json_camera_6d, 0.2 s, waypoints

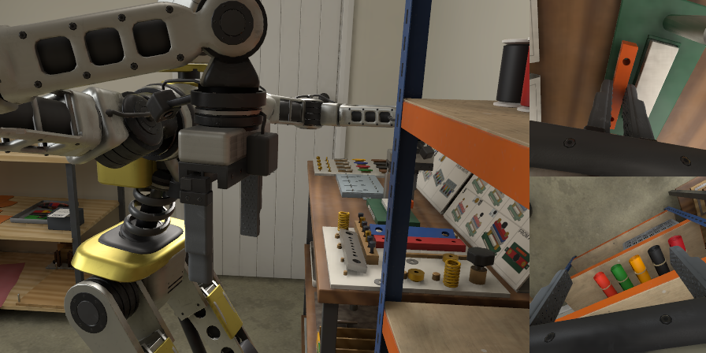R -36 67 462, -2 97 24, 33 -22 92, 110. L 378 50 1231, -2 97 24, -100 -3 6, 13. Base. Camera 399, 2 -97 -24
{"right": {"position": [-0.036, 0.067, 0.462], "rotation": [-0.944, -0.098, 0.315, 0.330, -0.223, 0.917], "gripper": 0.110}, "left": {"position": [0.378, 0.050, 1.231], "rotation": [-0.062, 0.240, -0.969, -0.998, -0.030, 0.057], "gripper": 0.013}, "base": [0.000, 0.000, 0.000]}

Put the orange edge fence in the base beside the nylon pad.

{"right": {"position": [-0.036, 0.068, 0.462], "rotation": [-0.944, -0.098, 0.315, 0.330, -0.223, 0.917], "gripper": 0.110}, "left": {"position": [0.378, 0.052, 1.232], "rotation": [-0.067, 0.242, -0.968, -0.998, -0.034, 0.060], "gripper": 0.000}, "base": [0.000, 0.000, 0.000]}
